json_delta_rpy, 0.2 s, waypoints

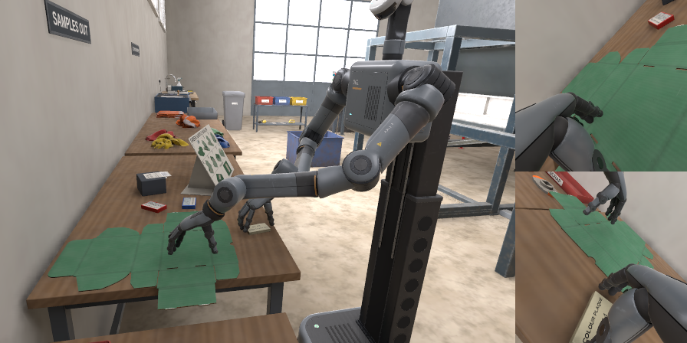R 462 -53 26, 0 -1 -100, 98 19 0, 96, tips 17 -9 123, 29 102 125, 6 106 125, -18 104 121. L 699 118 56, 1 -1 -100, -93 36 -1, 96, tips 17 13 122, 29 -105 124, 6 -108 124, -18 -107 121. Base. Camera 739 980 563, -24 -92 -30, -97 24 4

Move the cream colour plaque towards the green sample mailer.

{"right": {"position": {"x": 0.2, "y": -1.0, "z": -7.1}, "rotation": {"roll": 0.1, "pitch": -0.1, "yaw": 0.0}, "grip": 0.99, "thumb": {"thumb_x": 0.0, "thumb_y": -1.0, "thumb_z": 0.0}, "index": {"index_x": 0.0, "index_y": 1.0, "index_z": 0.0}, "middle": {"middle_x": 0.0, "middle_y": -2.1, "middle_z": 0.7}, "ring": {"ring_x": -0.3, "ring_y": -0.5, "ring_z": 0.1}}, "left": {"position": {"x": -0.1, "y": -0.4, "z": 0.1}, "thumb": {"thumb_x": 0.0, "thumb_y": -0.9, "thumb_z": 0.0}, "index": {"index_x": 0.2, "index_y": -1.3, "index_z": -0.6}, "middle": {"middle_x": 0.0, "middle_y": -0.1, "middle_z": 0.1}, "ring": {"ring_x": 0.1, "ring_y": 0.4, "ring_z": 0.3}}}
